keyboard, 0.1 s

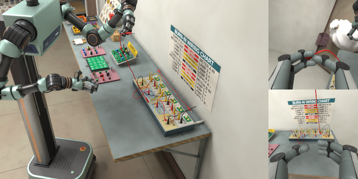R -208 874 1250, 86 33 39, 41 0 -91, 18, tips 0 -18 130, 12 17 131, -12 17 130. L -43 593 1297, -6 40 -91, -49 79 38, 0, tips 0 6 130, 12 -5 132, -12 1 129. Base. Camera 1197, 0 59 81, 100 0 0

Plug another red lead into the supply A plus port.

R> x1 L> f26 s2 i2 e2 j2
